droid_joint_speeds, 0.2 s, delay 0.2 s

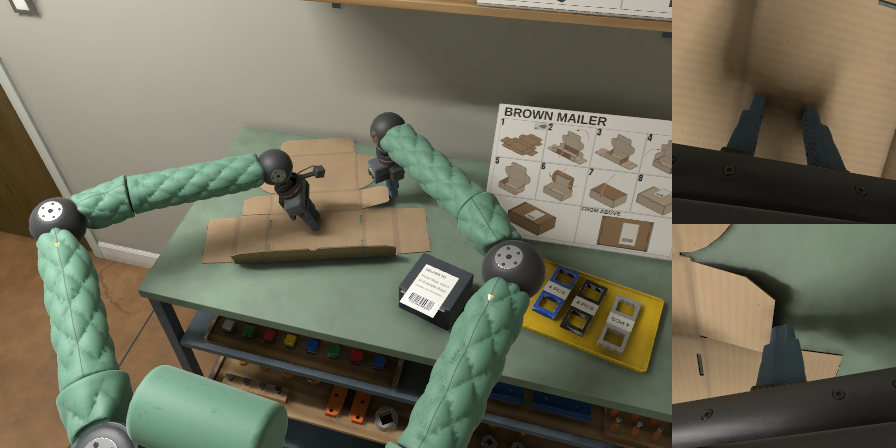R joints 108 18 -105 68 106 -90 7, 951 -45 962, 1 -5 -100, 65 -76 5, 0. L joints 111 44 -106 101 111 -65 -18, 816 133 944, 13 -36 -93, -95 -32 0, 37. Torso joints 477. Base. Camera -196 -347 2100, 64 26 -73, 31 -95 -7

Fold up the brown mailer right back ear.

[0.00, -0.05, 0.03, -0.01, 0.01, -0.04, 0.04, 1.00, 0.00, 0.00, 0.00, 0.00, 0.00, 0.00, 0.00, 0.66, 0.000, 0.000, 0.000, 0.00]
